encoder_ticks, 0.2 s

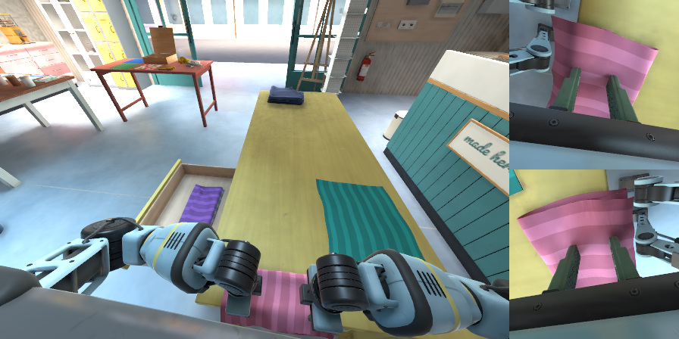R joints 71 37 -84 135 54 -98 2, 273 -120 820, 0 0 -100, -100 -2 0, 40. L joints 71 24 -85 128 53 -102 10, 272 55 820, 0 -1 -100, 100 4 0, 35. Torso joints 448. Base. Head 9 43. Camera 171 12 1367, 72 11 -68, 15 -99 0
2854,2466,1092,3580,2657,929,2070,40,2855,2323,1083,3508,2646,889,2164,35,448,0,0,2048,2145,2536

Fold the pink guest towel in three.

2868,2468,1108,3596,2685,912,2078,40,2904,2325,1066,3523,2690,901,2194,40,448,0,0,2048,2145,2536
